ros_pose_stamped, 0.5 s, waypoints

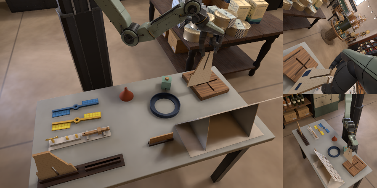R 551 443 302, 33 -10 -94, 18 98 -4, 32, tips 20 21 148, 20 90 150, 8 54 76, -14 51 67. Camera 1079 -274 876, -58 35 -74, 51 86 0
pose: {position: {x: 0.5514, y: 0.4428, z: 0.3023}, orientation: {x: 0.084, y: 0.981, z: -0.036, w: 0.170}}
gripper: {position: 0.0322}
thumb: {thumb_x: 0.0198, thumb_y: 0.0206, thumb_z: 0.1485}
index: {index_x: 0.0200, index_y: 0.0895, index_z: 0.1499}
middle: {middle_x: 0.0079, middle_y: 0.0543, middle_z: 0.0759}
ring: {ring_x: -0.0142, ring_y: 0.0515, ring_z: 0.0671}

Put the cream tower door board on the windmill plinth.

pose: {position: {x: 0.5352, y: 0.5296, z: 0.2908}, orientation: {x: 0.084, y: 0.981, z: -0.032, w: 0.172}}
gripper: {position: 0.0167}
thumb: {thumb_x: 0.0215, thumb_y: 0.0420, thumb_z: 0.1446}
index: {index_x: 0.0226, index_y: 0.0687, index_z: 0.1458}
middle: {middle_x: 0.0079, middle_y: 0.0535, middle_z: 0.0757}
ring: {ring_x: -0.0137, ring_y: 0.0510, ring_z: 0.0673}
